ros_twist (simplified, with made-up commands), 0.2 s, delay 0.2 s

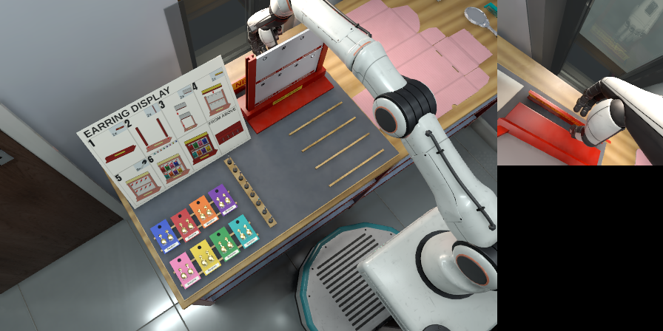R 860 8 104, -31 0 -95, 95 0 -31, 32, tips 21 40 177, 34 93 178, 9 94 178, -14 57 94, -30 55 85. Base. Camera 259 485 1096, 30 -20 -93, -56 -83 0

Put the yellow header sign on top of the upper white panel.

twist: {linear: {x: -0.002, y: -0.003, z: -0.091}, angular: {x: -0.03, y: -0.03, z: 0.04}}
gripper: {position: 0.021}
thumb: {thumb_x: 0.000, thumb_y: 0.007, thumb_z: 0.000}
index: {index_x: 0.000, index_y: -0.013, index_z: 0.000}
middle: {middle_x: 0.000, middle_y: -0.009, middle_z: 0.000}
ring: {ring_x: 0.000, ring_y: 0.000, ring_z: 0.000}
little: {little_x: 0.000, little_y: 0.000, little_z: 0.000}
cmd_vel: {linear: {x: 0.000, y: 0.000}, angular: {z: 0.00}}
